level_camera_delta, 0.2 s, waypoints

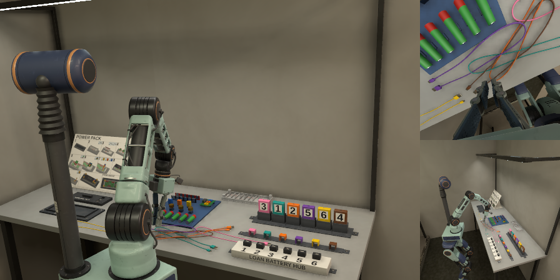R -259 730 1535, -18 97 -18, 74 1 -68, 12. Base. Camera 1644, -2 26 97, 100 6 0

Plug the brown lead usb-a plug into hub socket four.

R502519500494509505500 B500500500
